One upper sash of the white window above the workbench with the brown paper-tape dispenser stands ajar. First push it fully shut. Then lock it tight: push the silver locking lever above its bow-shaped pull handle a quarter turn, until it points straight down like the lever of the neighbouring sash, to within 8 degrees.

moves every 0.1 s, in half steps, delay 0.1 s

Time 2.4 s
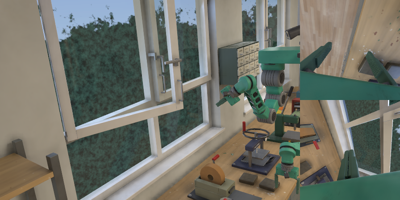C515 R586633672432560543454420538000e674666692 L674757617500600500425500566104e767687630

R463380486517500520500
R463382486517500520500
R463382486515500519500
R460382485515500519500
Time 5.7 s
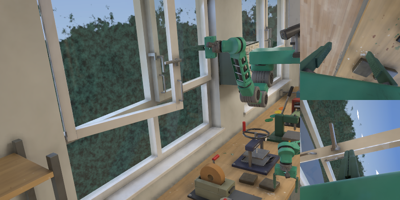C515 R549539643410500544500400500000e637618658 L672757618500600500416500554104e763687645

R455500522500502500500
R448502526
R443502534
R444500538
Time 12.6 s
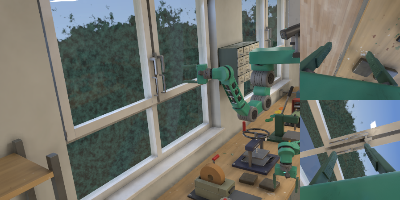C515 R542579674411499545500400500085e640656683 L672757618500600500416500554104e763687645

hold
hold
R500500500
hold
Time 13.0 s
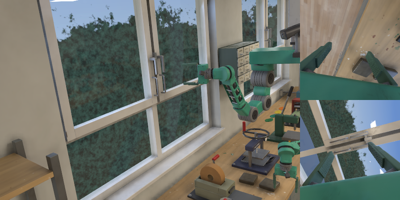C515 R542579674411500545500400500104e641656682 L672757618500600500416500554104e763687645

hold
hold
hold
hold
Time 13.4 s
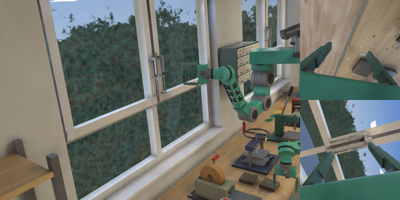C515 R542579674411500545500400500104e641656682 L672757618500600500416500554104e763687645

hold
hold
hold
hold
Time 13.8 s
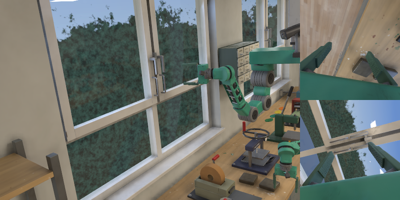C515 R542579674411500545500400500104e641656682 L672757618500600500416500554104e763687645

done
